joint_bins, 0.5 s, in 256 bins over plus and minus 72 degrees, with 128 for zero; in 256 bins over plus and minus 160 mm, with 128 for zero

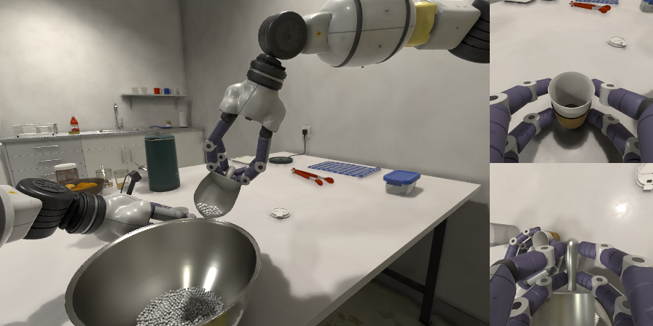R joints 128 -3 -107 75 -66 66 20, 735 222 222, 36 23 -90, -50 -77 -39, 17, tips 30 -20 234, 29 23 234, -29 19 234, -29 -17 233. L joints -66 120 55 92 -18 35 -165, 849 352 53, 41 -77 -49, -88 -47 0, 54, tips 29 40 234, 29 -40 234, -29 -40 234, -29 40 234. Torso joints 468. Camera 196 455 372, 87 -45 -21, -47 -88 -3

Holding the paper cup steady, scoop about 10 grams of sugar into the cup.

124 124 121 111 128 131 134 3 128 128 128 128 128 128 128 128 128 128 128 128 128 128 128 128 128 128 128 50 128 128 128 128 128 128 128 128 128 128 128 128 128
